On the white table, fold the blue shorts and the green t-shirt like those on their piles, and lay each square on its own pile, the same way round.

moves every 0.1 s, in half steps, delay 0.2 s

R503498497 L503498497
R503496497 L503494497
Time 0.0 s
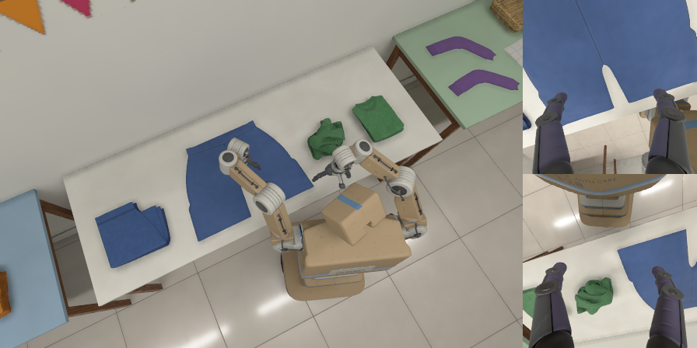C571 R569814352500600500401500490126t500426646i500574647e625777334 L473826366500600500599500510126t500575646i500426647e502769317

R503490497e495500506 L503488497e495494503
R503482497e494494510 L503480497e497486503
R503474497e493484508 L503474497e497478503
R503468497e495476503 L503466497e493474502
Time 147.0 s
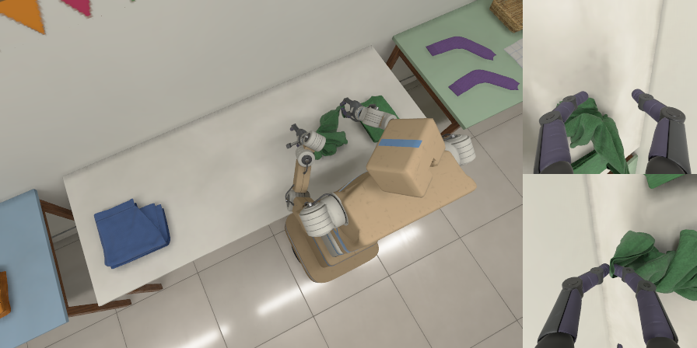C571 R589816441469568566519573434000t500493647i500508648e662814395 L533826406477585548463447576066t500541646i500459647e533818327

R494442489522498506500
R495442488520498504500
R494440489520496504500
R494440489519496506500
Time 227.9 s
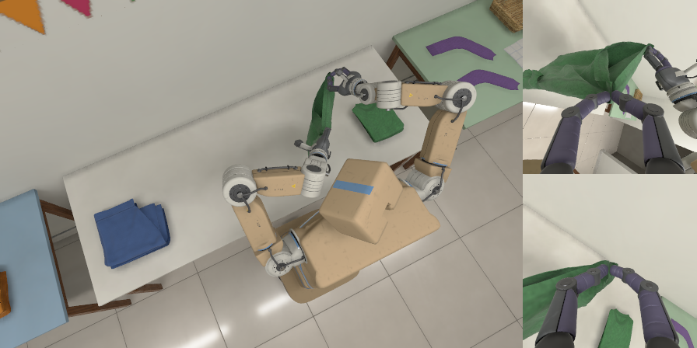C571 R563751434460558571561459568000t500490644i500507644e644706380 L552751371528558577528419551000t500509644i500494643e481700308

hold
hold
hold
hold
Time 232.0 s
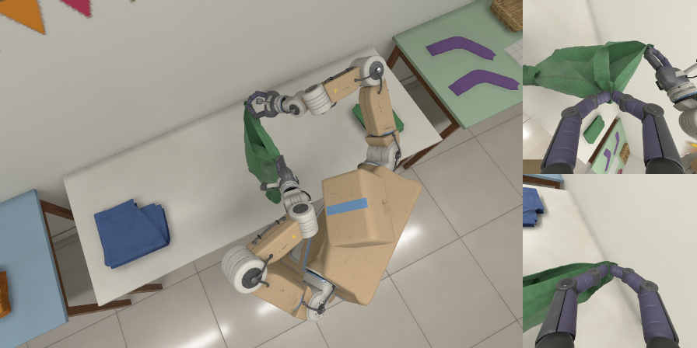C571 R483751403426558535511459590000t500490644i500506644e581707405 L509751345479558579494418558000t500509644i500494643e487700254

B498496501
B494490499
B490485499
B486479499
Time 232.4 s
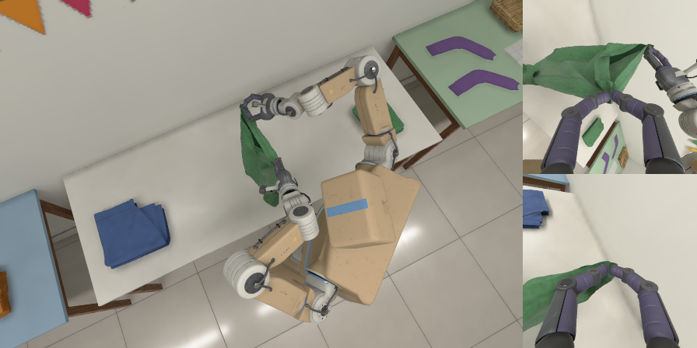C571 R481751401426558533509459591000t500490644i500506644e578707405 L508751343477558579492418557000t500509644i500494643e488700252

B483473500
B480468500
B476463500
B474460500
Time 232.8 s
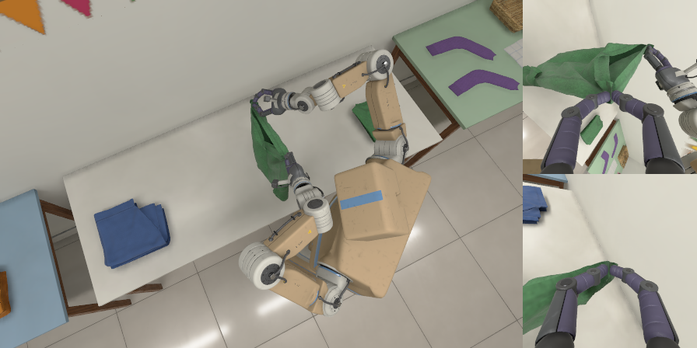C571 R492751407426558534509459591000t500490644i500506644e587707410 L519751349477557579493418557000t500509644i500494643e498699257

B473457500
B471454500
B469452500
B469452499
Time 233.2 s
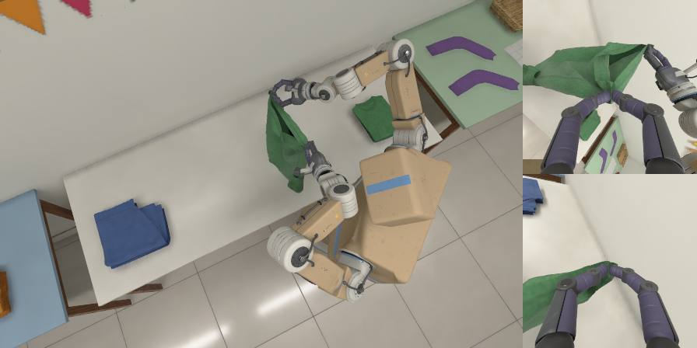C571 R510751417426558534509459591000t500490644i500506644e605707420 L538751359478557579492418557000t500509644i500494643e515700266

B468450499
B469451500
B469451500
B471454500
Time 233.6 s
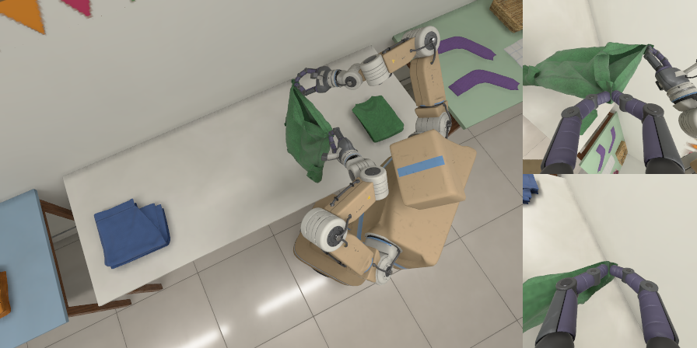C571 R533751429426558534509459591000t500490644i500506644e627707432 L560751372478558579493419557000t500509644i500494643e537700278

B472456500
B474459500
B477463500
B480468500
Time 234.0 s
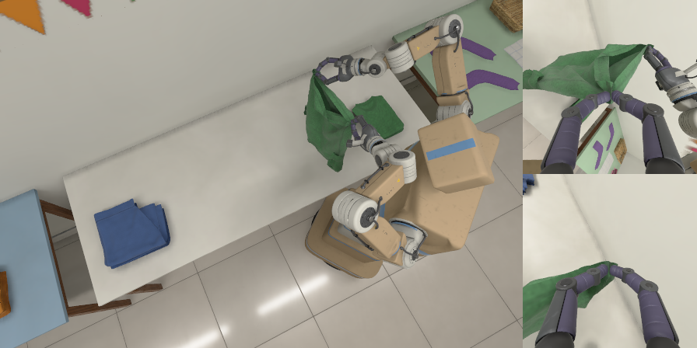C571 R553751441426558534509459591000t500490644i500506644e648707443 L581751383477558579493419558000t500509644i500494643e558700290

B483473500
B486478500
B489483500
B493489500
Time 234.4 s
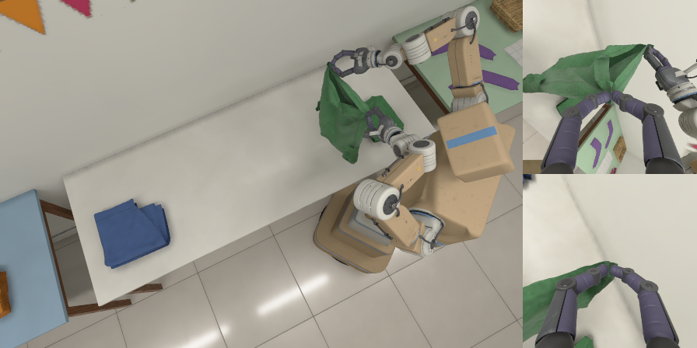C571 R567751448426558533509459591000t500490644i500506644e663707451 L595751391477558579493419558000t500509644i500494643e573700298

hold
hold
hold
hold
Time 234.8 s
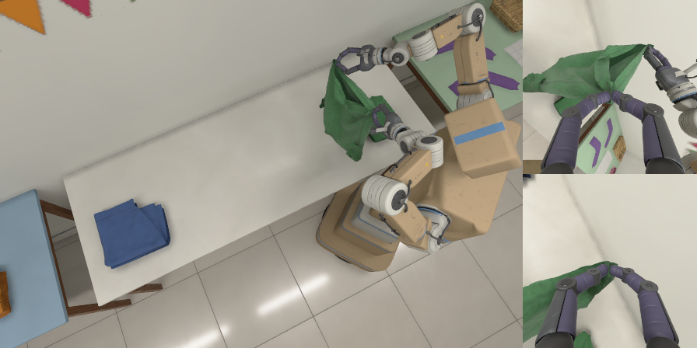C571 R571751451426558534509459591000t500490644i500506644e668707454 L599751393477558579493419558000t500509644i500494643e578700301

hold
hold
hold
L498498496
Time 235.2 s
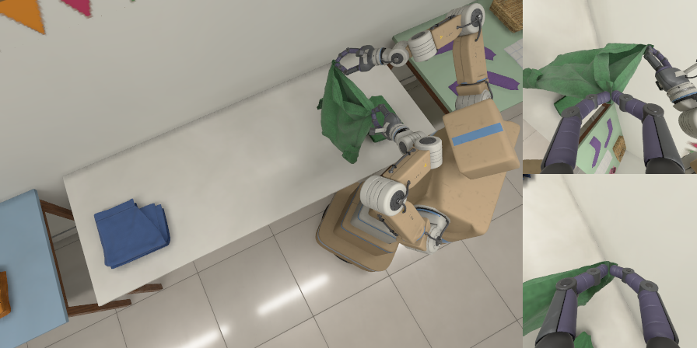C571 R571751450426558534509459591000t500490644i500506644e668707454 L599751393478558579493419558000t500509644i500494643e578700301

R497502495 L497502495
R491518492497498497500 L491518492494498498500
R484534488495496496500 L484534488490498496500
R481540488495496496500 L481542488487498497500
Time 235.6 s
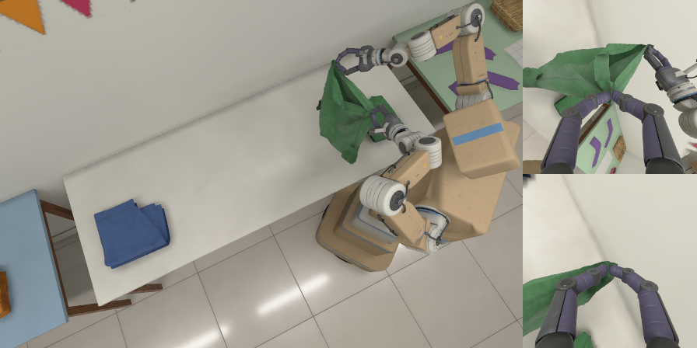C571 R570752450426558533509459591000t500490644i500506644e668707454 L598752392478558578492419558000t500509644i500494643e578700301

R479542487494496495500 L481540488487496497500
R481540488494498495500 L481540488487496497500
R482540487495496496500 L481542486487496497500
R482540487495496496500 L481542486488496495500
